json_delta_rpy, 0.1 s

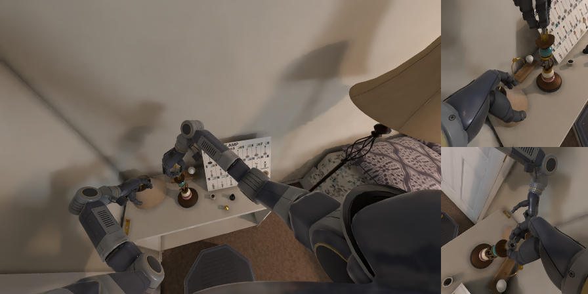R 481 99 313, 0 0 -100, -26 97 0, 21, tips 15 28 124, 24 64 125, 6 64 125, -10 43 56, -22 42 51. L 453 271 223, -9 -19 -98, -90 43 0, 64, tips 15 -7 125, 24 -87 126, 6 -86 125, -10 -40 66, -21 -39 60. Base. Camera 109 -16 901, 62 -15 -77, -23 -97 0

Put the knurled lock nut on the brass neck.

{"right": {"position": {"x": -0.1, "y": 0.3, "z": -0.7}, "grip": 0.07}}
